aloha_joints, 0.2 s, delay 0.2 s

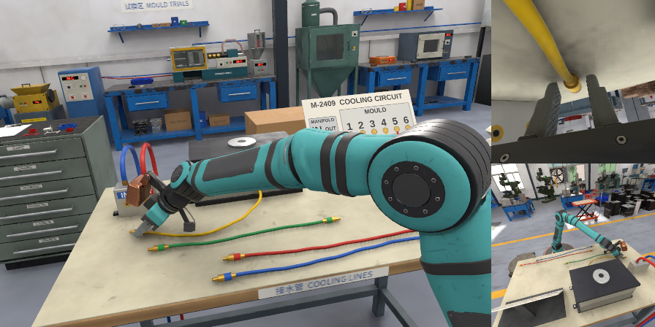R joints -30 22 88 45 35 -63, 829 548 869, 34 66 -67, -89 45 0, 30. Camera -12 447 1344, 91 -22 -36, -26 -96 -7
[-0.523, 0.388, 1.541, 0.789, 0.610, -1.100, 0.28]

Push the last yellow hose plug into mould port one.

[-0.524, 0.390, 1.544, 0.793, 0.607, -1.105, 0.00]
